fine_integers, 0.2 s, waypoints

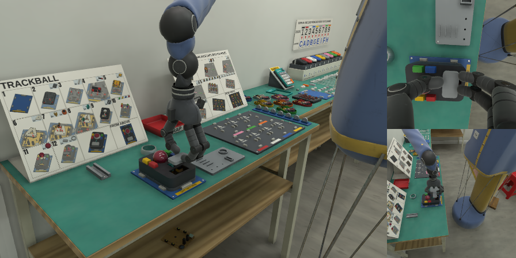R 539 23 69, 0 -1 -100, -95 32 0, 27, tips 0 -27 159, 15 22 161, -15 22 160. Camera 165 733 483, 40 -83 -38, -90 -44 3
53895,2317,6918,18290,-25449,94,2684,0,-2692,15908,1517,2240,16062,-1517,2243,16020

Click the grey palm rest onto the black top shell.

53114,3882,6213,18339,-25421,5,1237,0,-1902,15555,1517,1565,15806,-1517,1667,15786
